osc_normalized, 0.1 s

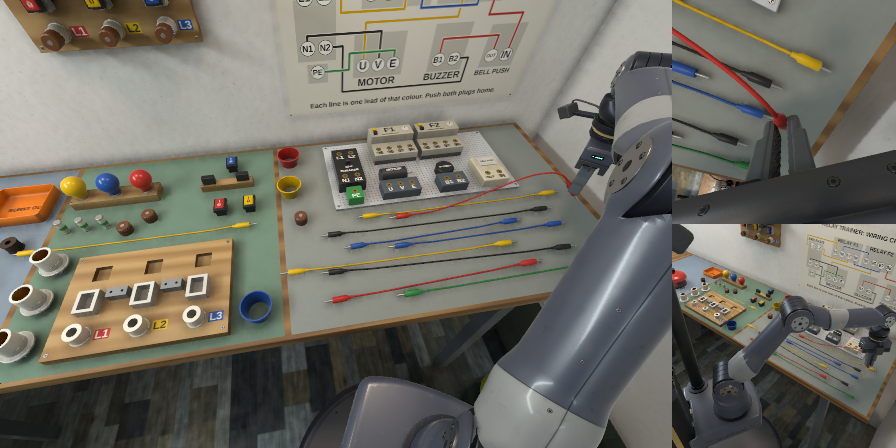R 619 -143 85, -3 -11 -99, 94 -34 1, 10. Base. Head 20 52. Camera 12 178 545, 58 21 -79, 34 -94 0

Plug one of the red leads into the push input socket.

[0.021, 0.062, 0.012, 0.087, -0.046, -0.112, 0.99, 0.000, 0.000, 0.000, 0.000, 0.000]
